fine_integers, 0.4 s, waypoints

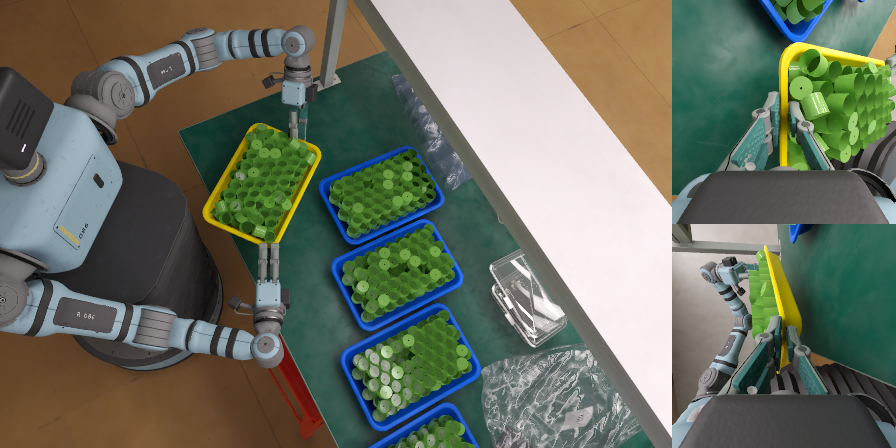R 425 74 93, -31 93 -21, 7 -19 -98, 6. L 391 383 98, 18 -54 -82, -10 -84 53, 11. Camera 547 -257 1219, 1 37 -93, 95 27 11
42538,7432,9312,-17596,-2871,2250,553,39120,38347,9849,25560,-611,2669,1119

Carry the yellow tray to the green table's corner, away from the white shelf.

41542,12057,6974,-17590,-3011,2527,0,37364,42692,7630,25639,-360,2681,0
